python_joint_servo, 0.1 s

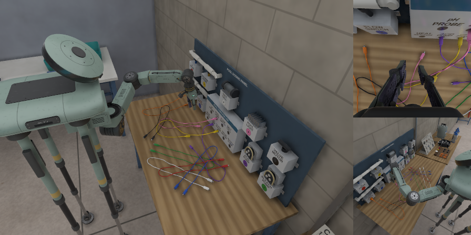R joints -64 102 80 96 -97 -89 -35, 773 127 161, 20 1 -98, 2 -100 0, 30. Torso joints 619. Base. Camera 225 -991 1072, 28 72 -63, 93 -36 0
arm.servo_j([-1.109, 1.788, 1.395, 1.675, -1.690, -1.557, -0.618])
arm.gripper.move(0.030)
torso.move(0.619)
base.move(0.000, 0.000, 0.000)

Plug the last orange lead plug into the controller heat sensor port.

arm.servo_j([-1.170, 1.752, 1.417, 1.605, -1.666, -1.552, -0.487])
torso.move(0.620)
